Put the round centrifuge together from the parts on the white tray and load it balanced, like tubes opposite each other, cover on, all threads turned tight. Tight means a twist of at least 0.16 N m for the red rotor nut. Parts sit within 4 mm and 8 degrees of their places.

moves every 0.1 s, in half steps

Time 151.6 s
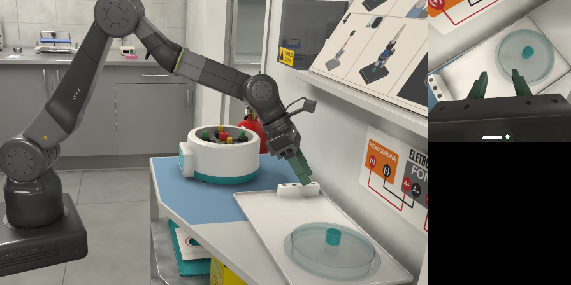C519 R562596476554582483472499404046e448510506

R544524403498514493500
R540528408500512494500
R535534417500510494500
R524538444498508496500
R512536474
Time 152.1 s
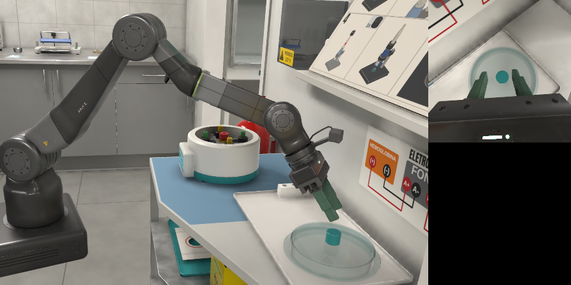C519 R572606453555580477462500408046e460521496

R502520491
hold
hold
hold
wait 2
R497498503
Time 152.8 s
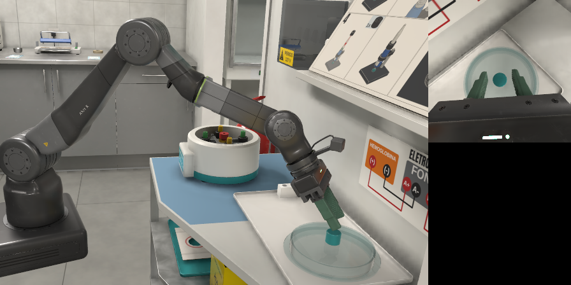C519 R573608452556580476461500408046e462522496

R496498505
hold
hold
hold
R497518500501500498500
R497536500
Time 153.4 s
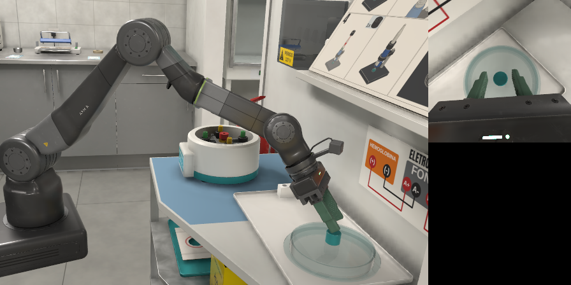C519 R573611453556580477461500408046e462523496

R498540499
R497532500
R496518502
hold
hold
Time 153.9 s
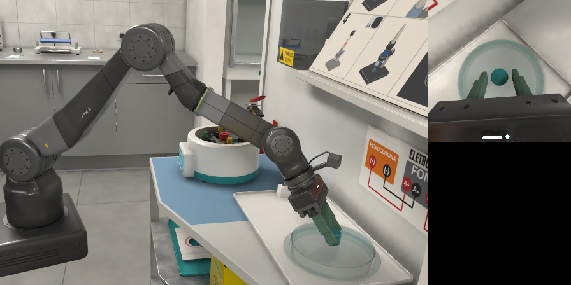C519 R573617453556579477461500408046e465525495

R499498502500500500474
hold
hold
hold
hold
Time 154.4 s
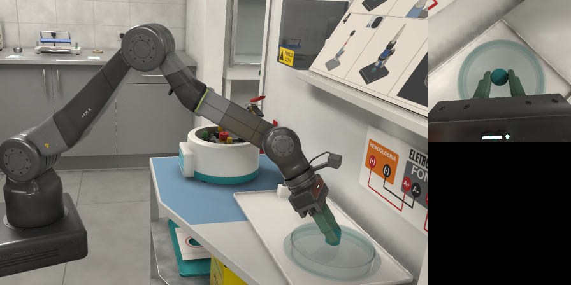C519 R573617453556580477461500408031e465525495

hold
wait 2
R493472508
R487446521498498499500
R472434547498494499500
R460438574500490500500
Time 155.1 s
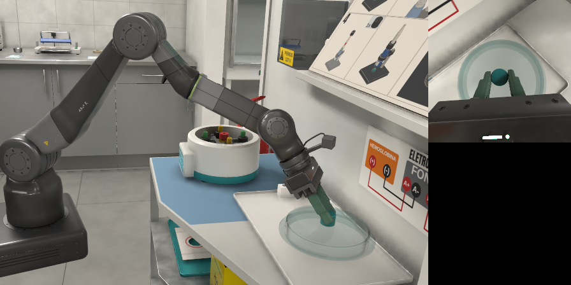C519 R569607460557579478464500407031e459520498

R455444588500488500500
R452450593500488500500
R450456594500488500500
R450458594500486500500
R449462596502484501500
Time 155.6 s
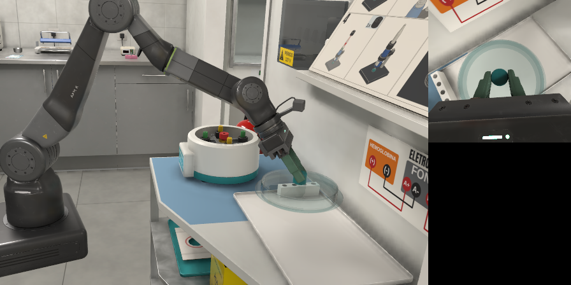C519 R556595485559579485476500403031e443507508

R450464597502484501500
R449464599500484500500
R449466599500484500500
R448468597500482500500
R448470597500482500500
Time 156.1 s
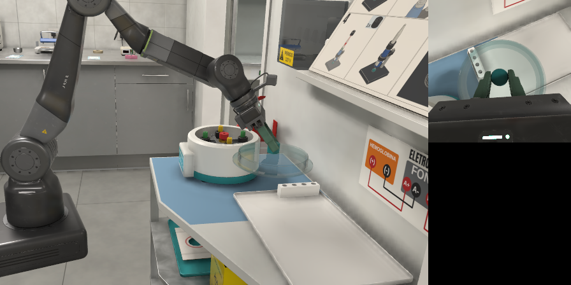C519 R545587509561579493489500401031e427499515

R448470600500480500500
R448470600501480498500
R448472600503480500500
R448474600502478501500
R449476602500478500500
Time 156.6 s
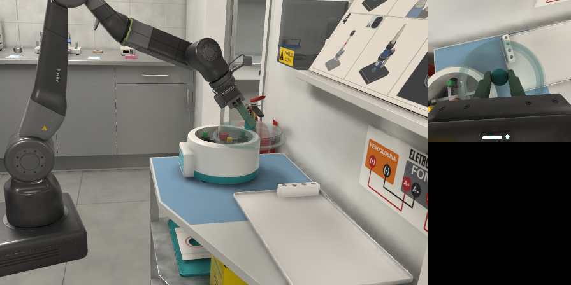C519 R530579539561579506510500401031e413495519

R447480602500478500500
R447484602500478500500
R448488600500478500500
R453500591500478500500
R462512575502482501500
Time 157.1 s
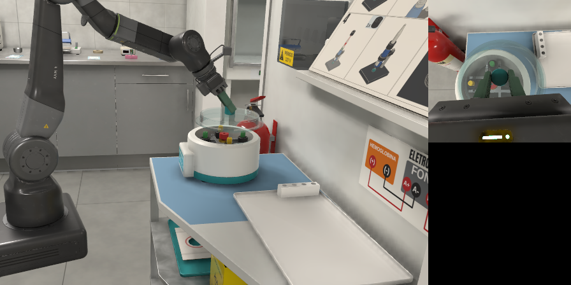C519 R516578566558579517529499404031e406493521

R476524546502488501500
R490532521
R496522505
hold
hold
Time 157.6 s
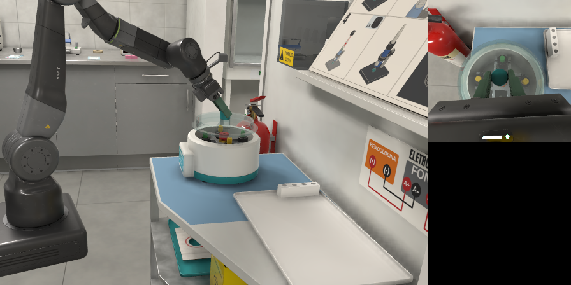C519 R514583570557579520533500406031e407494524

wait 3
R500498497
R501500496
hold
R498498499
hold
hold
R497500500
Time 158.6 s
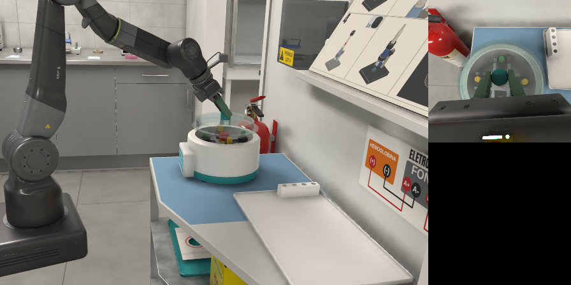C519 R515583570557580520533500405031e407494524

R497504500
R497508500
R497510500
R497510500
R497510500
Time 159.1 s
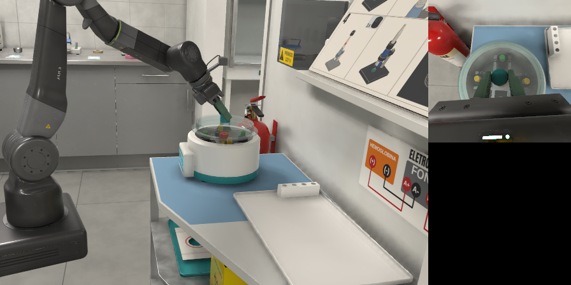C519 R514586570557580520533500405031e408494525

R498508499
R498508499
R498508499
R498508499
R498508499
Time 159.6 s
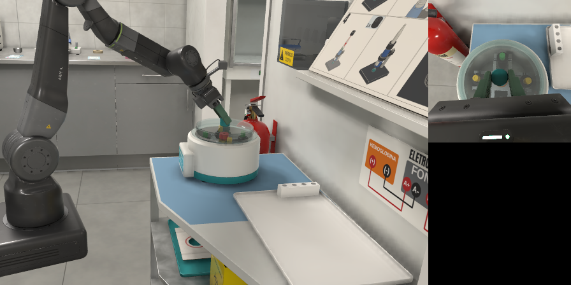C519 R514589570557579520533500405031e410494525

hold
R497500497
hold
hold
R500500500500500500510
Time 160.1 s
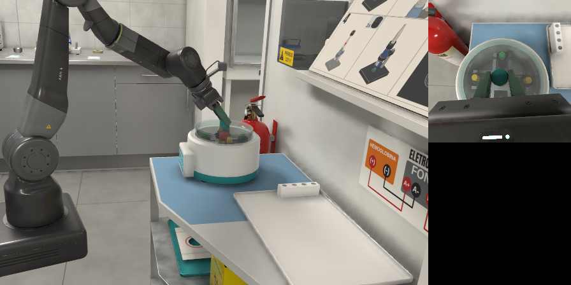C519 R514589570557579520533500405031e410495526

R500498500500500500509
hold
hold
hold
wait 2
R498474499
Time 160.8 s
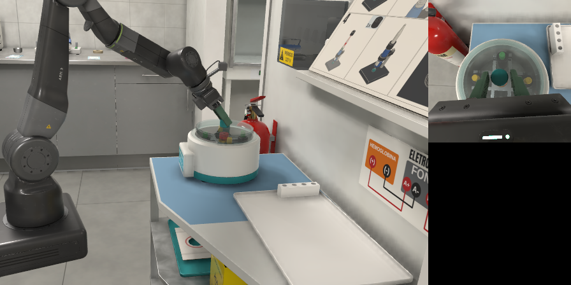C519 R514589570557580520533500405040e410495526

R494448498500500500509
R478434489
R462432480500500500520
R446432474
R438440471
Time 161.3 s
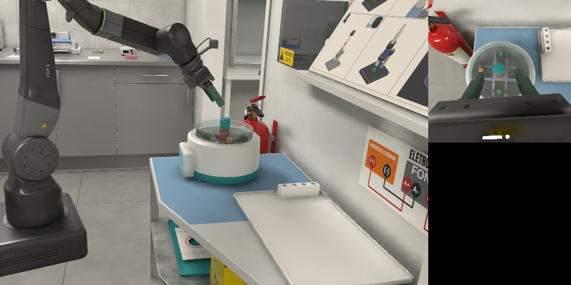C519 R505571566557579520533500405060e397491517

R447462473
R462484480500500500500
R481496491
hold
hold
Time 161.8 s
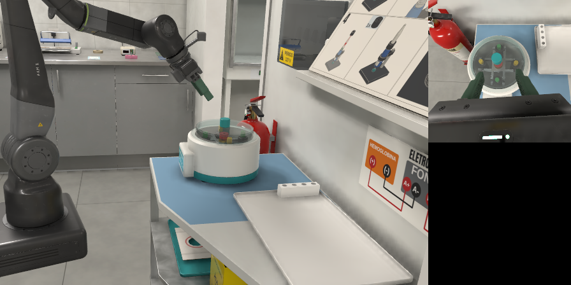C519 R498568562558579520533500405060e388491510

R500500500
R498500499
hold
hold
hold
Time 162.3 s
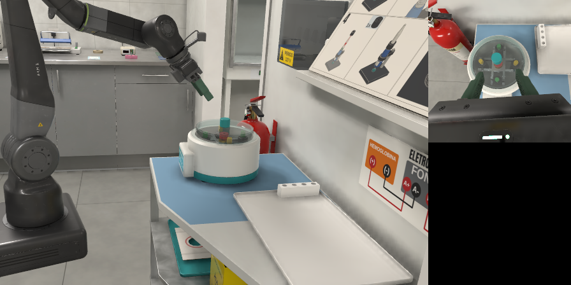C519 R498568562557579520533500405060e388491510

hold
hold
hold
hold
hold
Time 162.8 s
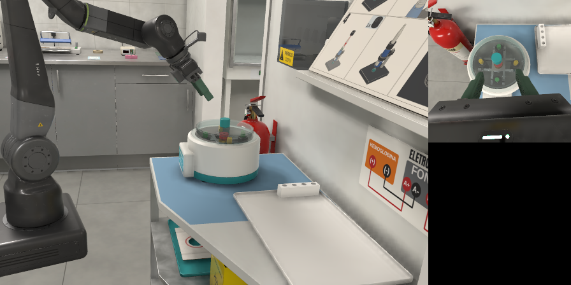C519 R498568562557579520533500405060e388491510

done
